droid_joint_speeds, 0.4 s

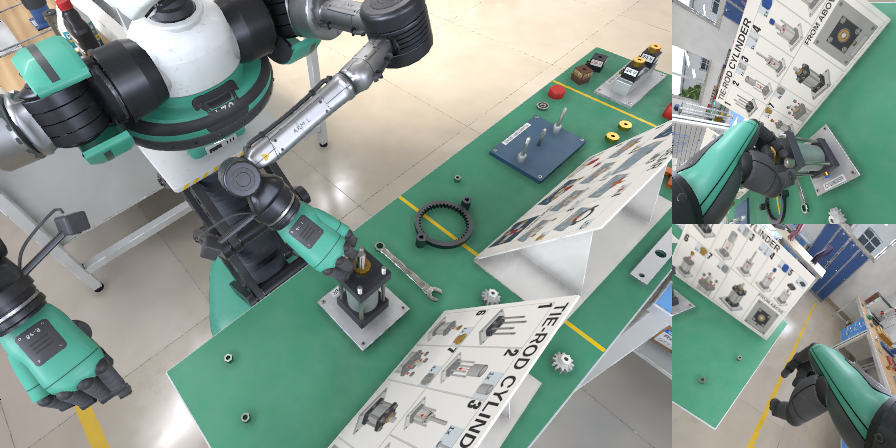R joints 111 102 -92 129 81 -67 25, 417 -365 210, -2 0 -100, 100 8 -2, 21, tips 15 22 124, 15 72 125, 6 43 74, -10 40 67, -22 39 60. L joints 111 7 -103 100 65 -100 90, 462 -28 153, -2 37 -93, -100 -8 -1, 9, tips 15 -30 124, 15 -64 125, 7 -44 72, -10 -40 65, -22 -40 58. Torso joints 235. Base. Camera 756 -223 733, -50 34 -80, 65 76 -8

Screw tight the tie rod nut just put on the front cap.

[0.00, 0.00, 0.00, 0.00, 0.00, 0.00, 0.00, 0.78, 0.000, 0.000, 0.000, 0.000, 0.000, 0.000, 0.000, 0.000, 0.000, 0.000, 0.000, 0.000, 0.000, 0.000, 0.000, -0.02, -0.03, 0.01, -0.07, 0.04, -0.05, 0.05, 0.96, 0.000, -0.010, 0.000, 0.003, 0.009, 0.000, 0.000, -0.001, 0.004, 0.000, 0.000, 0.000, 0.000, 0.000, 0.000, 0.000, 0.000, 0.000, 0.000]
